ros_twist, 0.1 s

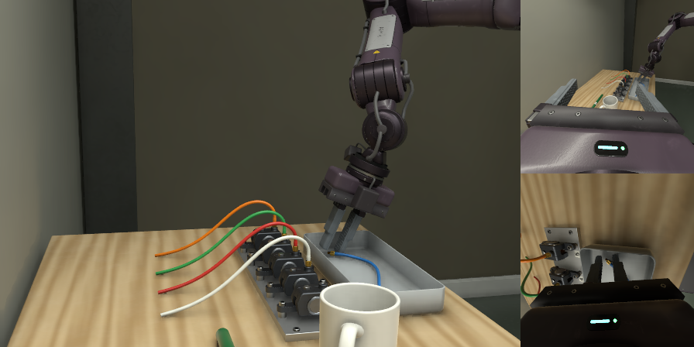R 440 -261 23, 36 -11 -93, -93 0 -36, 18. L 501 337 318, 35 -93 -7, -93 -34 -16, 110. Base. Camera 844 664 333, -28 -94 -19, -96 28 1

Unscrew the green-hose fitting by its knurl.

right_twist: {linear: {x: 0.000, y: 0.000, z: 0.000}, angular: {x: 0.00, y: 0.00, z: 0.00}}
right_gripper: {position: 0.018}
left_twist: {linear: {x: 0.000, y: 0.000, z: 0.000}, angular: {x: 0.00, y: 0.00, z: 0.00}}
left_gripper: {position: 0.110}
cmd_vel: {linear: {x: 0.000, y: 0.000}, angular: {z: 0.00}}
